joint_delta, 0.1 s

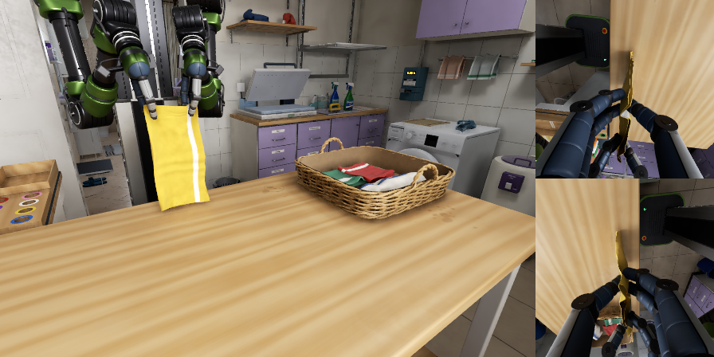R joints -23 2 140 -6 -104 -156, 409 -67 1164, -5 19 -98, -100 0 5, 0, tips 0 -5 147, 12 6 147, -12 6 148. L joints -29 4 137 -11 -105 -154, 410 35 1164, -5 -16 -99, 100 0 -5, 0, tips 0 5 147, 12 -8 148, -12 -6 147. Torso joints 773. Base. Camera 1187 -195 1263, -79 49 -36, 53 85 0

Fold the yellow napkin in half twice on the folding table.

R512511468512507497501t500519490i500487494m500485493 L517509468517511497500t500481489i500517492m500513494
